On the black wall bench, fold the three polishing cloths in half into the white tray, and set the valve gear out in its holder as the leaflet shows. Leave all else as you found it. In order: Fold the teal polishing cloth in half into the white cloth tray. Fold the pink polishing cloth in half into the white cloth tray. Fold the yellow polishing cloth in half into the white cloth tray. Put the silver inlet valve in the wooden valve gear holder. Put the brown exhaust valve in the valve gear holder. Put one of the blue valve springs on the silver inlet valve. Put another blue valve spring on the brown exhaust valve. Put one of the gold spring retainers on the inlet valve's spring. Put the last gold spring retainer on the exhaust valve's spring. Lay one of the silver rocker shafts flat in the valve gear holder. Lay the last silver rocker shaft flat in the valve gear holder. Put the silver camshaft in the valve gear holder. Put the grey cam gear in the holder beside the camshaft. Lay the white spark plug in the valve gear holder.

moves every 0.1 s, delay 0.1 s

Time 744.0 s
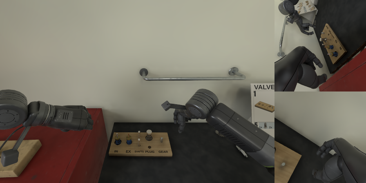C529 R546602358498600502510499599038t515521624i524573625m507574625r490540566l478539559e598581279 L449582337497582557400500495009t515470624i515436626m507456574r490460566l479461560e367558264 E509520

R540503503499513499500
R541502503500513500500
R541502502500514500500
R541503502500514500500
R540503502500513499500t500499500i500501500m500501500e510496493
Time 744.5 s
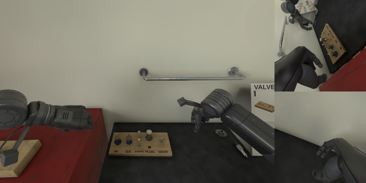C529 R566604359499600501533499594038t515520624i524573625m507574625r490540566l478539559e603581275 L449582337497582557400500495009t515470624i515436626m507456574r490460566l479461560e367558264 E509520

R540504503500512499500
R539504504500512500500
R538509504500509500500
R537512505500505500500
R536515505
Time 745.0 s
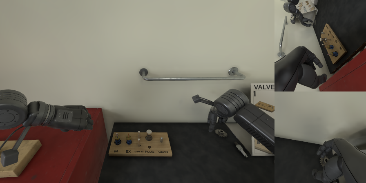C529 R586607361500600501552500586040t515519624i524574625m507574625r490540566l478539559e608580271 L449582337497582557400500495009t515470624i515436626m507456574r490460566l479461560e367558264 E509520

R535516505
R530514504
R523511503
R513505502
hold
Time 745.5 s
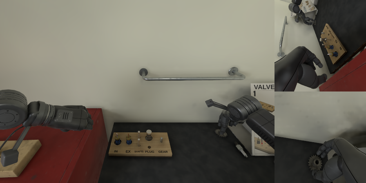C529 R601614364500600500553500585040t515519624i524574625m507575625r490540566l478539559e610582268 L449582337497582557400500495009t515470624i515436626m507456574r490460566l479461560e367558264 E509520

hold
R500499499
hold
Rt500501500i500499500m500499500
R500501499
R500502499501500499500i500501500
R500504499t501505499i499499500m500498499
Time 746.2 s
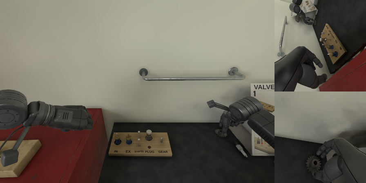C529 R602615364500600501553500585039t515520624i524574625m507574625r490540566l478539559e610582268 L449582337497582557400500495009t515470624i515436626m507456574r490460566l479461560e367558264 E509520

R500505499t500501500i500499500m500498500
R499506499501500499500i499500500m500499500
R499505499t500505500i500498500m500497500r500500499l501500499
R500504499501500499500t500503500i500496500m500497500r500500501l501500500
R500503499t500503500i500499500m500498500r499500500
